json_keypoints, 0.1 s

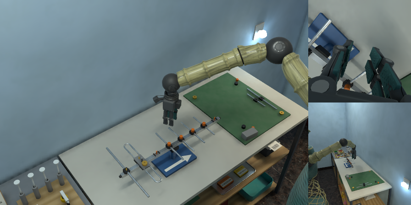R 854 -42 972, 0 0 -100, 34 -94 0, 38. Base. Camera 51 966 2231, 50 -55 -67, -74 -67 0
{"arm": {"points": [853.7, -41.6, 1091.9, 844.1, -14.4, 971.9, 863.6, -68.9, 971.9]}, "base": [0.0, 0.0, 0.000]}

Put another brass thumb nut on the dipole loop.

{"arm": {"points": [870.5, -90.8, 1079.5, 859.4, -64.1, 959.5, 881.7, -117.5, 959.5]}}
